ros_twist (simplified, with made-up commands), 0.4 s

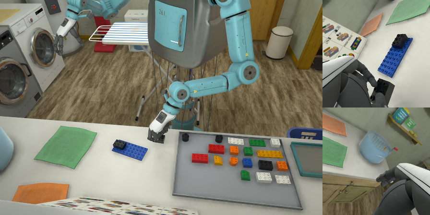R 476 -308 282, 0 0 -100, 100 0 0, 96, tips 15 -12 123, 21 106 124, 4 106 125. L 438 258 58, 0 1 -100, -100 -1 0, 9, tips 19 -30 107, 18 -62 109, 6 -44 64. Base. Camera 823 729 794, -48 -56 -68, -73 68 -5

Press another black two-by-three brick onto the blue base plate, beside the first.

right_twist: {linear: {x: 0.000, y: 0.000, z: 0.000}, angular: {x: 0.00, y: 0.00, z: 0.00}}
right_gripper: {position: 0.096}
right_thumb: {thumb_x: 0.000, thumb_y: 0.000, thumb_z: 0.000}
right_index: {index_x: 0.000, index_y: 0.000, index_z: 0.000}
right_middle: {middle_x: 0.000, middle_y: 0.000, middle_z: 0.000}
left_twist: {linear: {x: 0.184, y: -0.129, z: -0.008}, angular: {x: 0.01, y: 0.00, z: -0.16}}
left_gripper: {position: 0.000}
left_thumb: {thumb_x: 0.000, thumb_y: 0.000, thumb_z: 0.000}
left_index: {index_x: 0.000, index_y: 0.000, index_z: 0.000}
left_middle: {middle_x: 0.000, middle_y: 0.000, middle_z: 0.000}
cmd_vel: {linear: {x: 0.000, y: 0.000}, angular: {z: 0.000}}
